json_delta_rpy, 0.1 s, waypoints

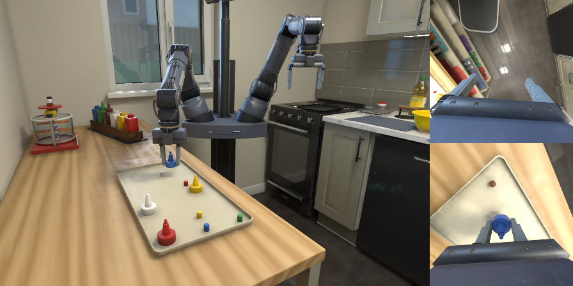R 636 -208 55, 1 0 -100, 4 100 0, 40. L 431 310 305, 0 0 -100, 0 100 0, 110. Base. Camera 1513 -47 395, -96 0 -29, 0 100 0

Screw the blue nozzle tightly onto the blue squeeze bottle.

{"right": {"position": {"x": -30.1, "y": -60.9, "z": 13.7}, "rotation": {"roll": 0.0, "pitch": 0.6, "yaw": 4.0}, "grip": 0.28}, "left": {"position": {"x": -0.1, "y": -0.4, "z": 0.1}, "rotation": {"roll": 0.1, "pitch": -0.1, "yaw": 0.0}}, "base": {"forward": -0.2, "left": 0.1, "turn_left": 0.0}}
